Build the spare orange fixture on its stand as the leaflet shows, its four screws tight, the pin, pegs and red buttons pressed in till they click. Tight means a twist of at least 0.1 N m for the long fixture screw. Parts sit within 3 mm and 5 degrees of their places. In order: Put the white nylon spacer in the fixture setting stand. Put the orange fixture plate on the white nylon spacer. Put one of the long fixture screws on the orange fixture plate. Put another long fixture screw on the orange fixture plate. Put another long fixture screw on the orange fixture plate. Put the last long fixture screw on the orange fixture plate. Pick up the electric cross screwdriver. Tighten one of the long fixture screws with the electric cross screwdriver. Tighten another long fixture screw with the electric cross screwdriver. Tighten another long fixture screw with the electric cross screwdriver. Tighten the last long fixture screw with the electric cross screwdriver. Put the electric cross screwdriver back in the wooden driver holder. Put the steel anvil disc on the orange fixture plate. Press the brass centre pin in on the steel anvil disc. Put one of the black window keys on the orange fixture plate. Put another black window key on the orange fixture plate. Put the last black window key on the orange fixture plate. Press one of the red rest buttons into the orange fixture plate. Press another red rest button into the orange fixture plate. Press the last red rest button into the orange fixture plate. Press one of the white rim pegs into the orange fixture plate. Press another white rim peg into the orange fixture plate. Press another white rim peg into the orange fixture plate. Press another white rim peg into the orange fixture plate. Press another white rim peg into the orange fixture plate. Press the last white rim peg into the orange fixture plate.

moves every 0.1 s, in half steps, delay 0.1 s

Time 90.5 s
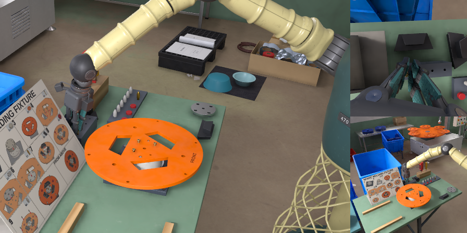C530 R437707577482598511553500585010e539590621

R502466500e505486511
R502436500e512474516
R503412497e520460514
R524402487
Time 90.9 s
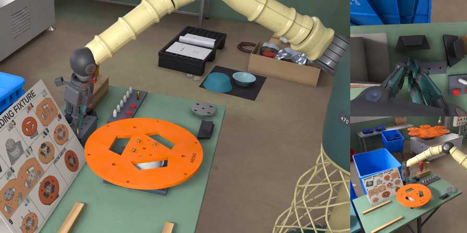C530 R437699577482598511553500585010e540586623

R549408473
R580432454
R605462438e548428487
R618486431e547436479
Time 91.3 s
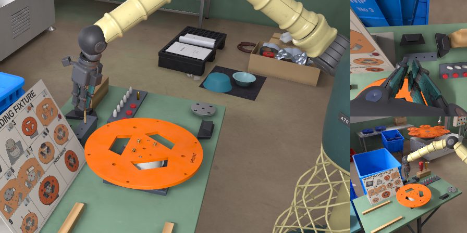C530 R444682573482598511553501585010e549572624

R620502430e546444469
R620508430e545450463
R620508430e544454459
R609506437e540462460
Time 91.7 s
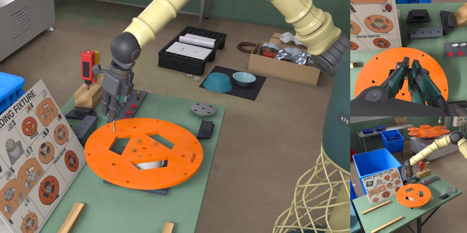C530 R472680556481598511553500585010e560558617

R593506447
R571506460
R553506470
R536504478
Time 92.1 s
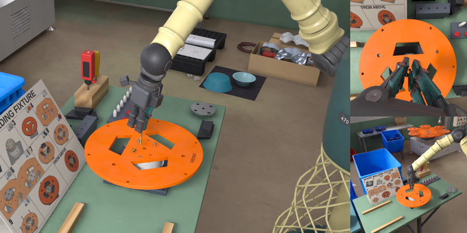C530 R493681545482598511553500585010e568550608

R523500485
R514500491
R509500496
hold
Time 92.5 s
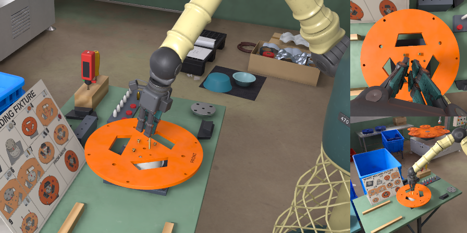C530 R499681541482598511553500585010e571549605

hold
hold
hold
R500500500
hold
R500500500
R500500500
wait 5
R502502500e493504506
